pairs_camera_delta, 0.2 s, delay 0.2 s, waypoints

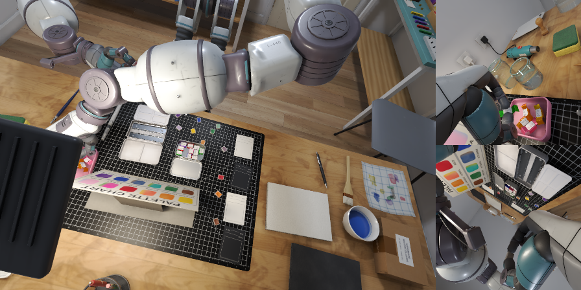R -209 -212 558, 83 -4 -55, 47 59 66, 3, tips 24 41 133, 27 74 135, 9 56 78. L -385 41 573, -21 64 74, 80 -33 50, 2, tips 26 -42 134, 27 -72 136, 9 -56 79. Base. Camera 654, 17 -46 -87

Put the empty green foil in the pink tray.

R: position x=+0 y=+0 z=-1 rotation rx=-0.2 ry=+0.1 rz=+0.3 grip=-3 thumb thumb_x=+0 thumb_y=+6 thumb_z=-3 index index_x=+1 index_y=-7 index_z=-3 middle middle_x=+0 middle_y=+0 middle_z=+0 | L: position x=-16 y=+20 z=+26 rotation rx=-5.5 ry=+3.9 rz=+0.9 grip=-2 thumb thumb_x=+0 thumb_y=-9 thumb_z=-4 index index_x=+2 index_y=+10 index_z=-6 middle middle_x=+0 middle_y=+0 middle_z=+0 | base forward=+0 left=+1 turn_left=+0.0
